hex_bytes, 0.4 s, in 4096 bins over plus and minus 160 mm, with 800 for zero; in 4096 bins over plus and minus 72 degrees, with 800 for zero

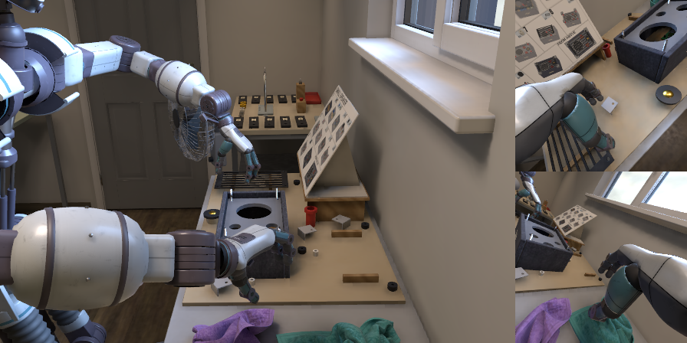R 6 552 836, 32 89 34, 60 -46 65, 81, tips 21 7 153, 34 109 155, 9 108 155. L -99 629 1587, -21 98 -7, -93 -18 31, 90, tips 22 -3 153, 33 -113 155, 9 -113 155. Base. Camera 1588, -1 37 93, 100 3 0

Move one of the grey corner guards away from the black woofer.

8008008008008008005218008008008008008008008008008AE69F80C8C97B26897D08007918007FF8758007FF87C800800800800
